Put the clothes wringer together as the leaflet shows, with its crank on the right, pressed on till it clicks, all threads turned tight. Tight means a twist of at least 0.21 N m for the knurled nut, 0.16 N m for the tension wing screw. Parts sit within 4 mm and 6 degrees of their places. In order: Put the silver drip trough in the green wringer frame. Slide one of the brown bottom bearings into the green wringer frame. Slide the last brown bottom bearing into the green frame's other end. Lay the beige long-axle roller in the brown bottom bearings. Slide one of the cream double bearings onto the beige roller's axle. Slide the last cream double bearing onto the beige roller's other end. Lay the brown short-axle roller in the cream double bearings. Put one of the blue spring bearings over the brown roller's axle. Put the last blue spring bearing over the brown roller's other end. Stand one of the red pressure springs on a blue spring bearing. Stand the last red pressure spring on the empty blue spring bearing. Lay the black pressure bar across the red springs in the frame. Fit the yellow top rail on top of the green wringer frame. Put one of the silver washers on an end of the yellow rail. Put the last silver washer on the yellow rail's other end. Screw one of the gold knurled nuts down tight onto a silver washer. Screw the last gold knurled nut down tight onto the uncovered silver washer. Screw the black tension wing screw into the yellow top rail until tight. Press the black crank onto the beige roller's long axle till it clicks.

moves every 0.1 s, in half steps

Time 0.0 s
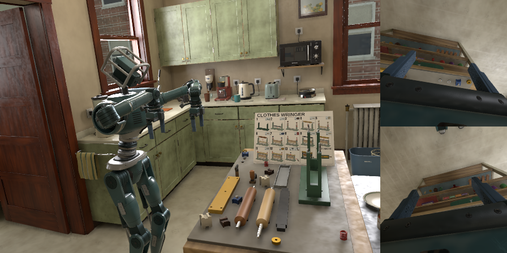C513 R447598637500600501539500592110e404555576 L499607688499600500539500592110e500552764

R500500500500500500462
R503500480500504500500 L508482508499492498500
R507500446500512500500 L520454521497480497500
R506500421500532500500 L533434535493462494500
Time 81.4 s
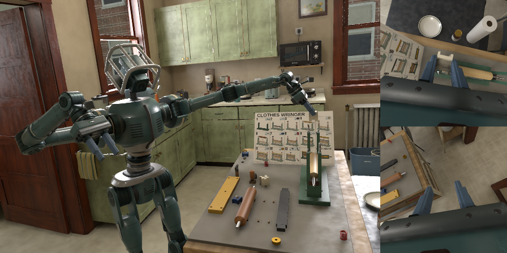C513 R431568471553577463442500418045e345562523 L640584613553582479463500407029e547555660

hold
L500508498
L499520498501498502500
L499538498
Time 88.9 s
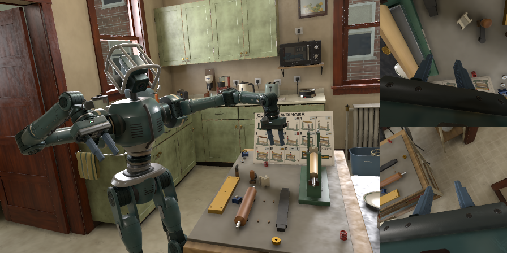C513 R431568471553577463442500418045e345562523 L588614595511599496440510579045e548562665

L428576475511570515500e502520482
L436586476507556512500e502522482
L449584482504540507500
L466564488503524505500
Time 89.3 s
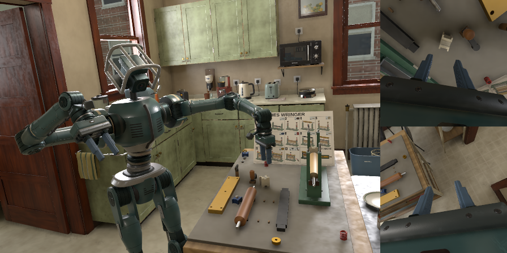C513 R431568471553577463442500418045e345562523 L574632590501600500479501598045e548567661

L483538494501510502500
L494516499
hold
hold
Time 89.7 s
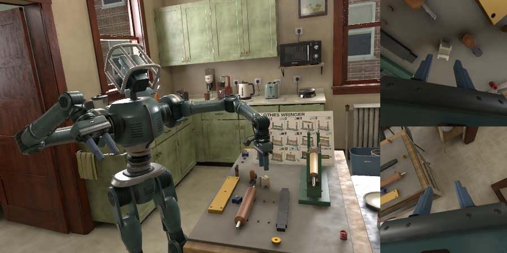C513 R431568471553577463442500418045e345562523 L571637589500600500483500599045e548569660

hold
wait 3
L501518502
L499538504
L499550504
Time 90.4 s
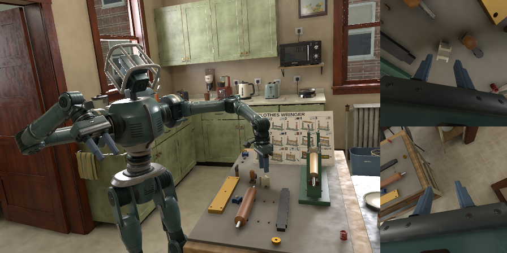C513 R431568471553577463442500418045e345562523 L571641590500600500483500599045e548571660

L500550502
L500544500
L500532500
L500520500
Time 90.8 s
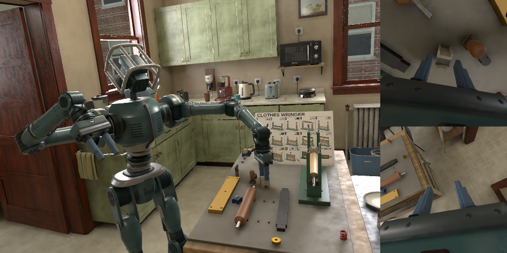C513 R431568471553577463442500418045e345562523 L571650590500600500483500599045e548574659

L500514500
hold
hold
hold
L500500500500500500497
